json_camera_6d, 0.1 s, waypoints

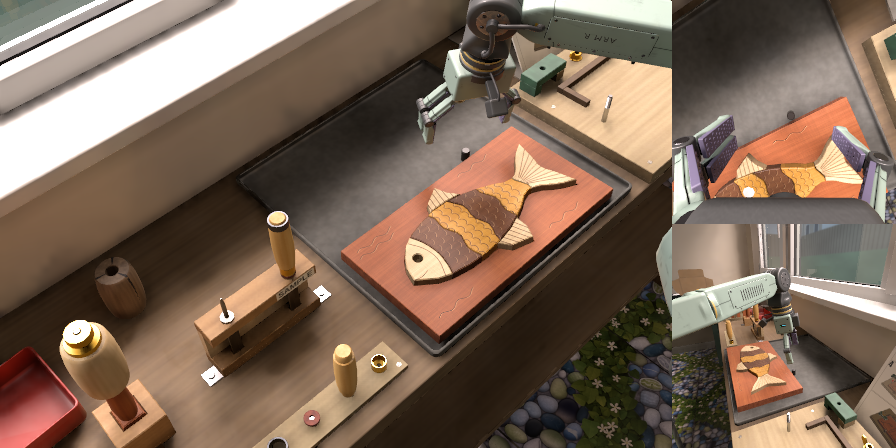R 199 -154 1139, -1 50 86, 97 -19 13, 114. Base. Camera 876, -7 -64 -76
{"arm": {"position": [0.199, -0.154, 1.139], "rotation": [-0.230, -0.843, 0.487, 0.973, -0.193, 0.126], "gripper": 0.114}, "base": [0.000, 0.000, 0.000]}

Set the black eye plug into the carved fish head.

{"arm": {"position": [0.205, -0.153, 1.166], "rotation": [-0.309, -0.713, 0.629, 0.949, -0.275, 0.154], "gripper": 0.114}, "base": [0.000, 0.000, 0.000]}
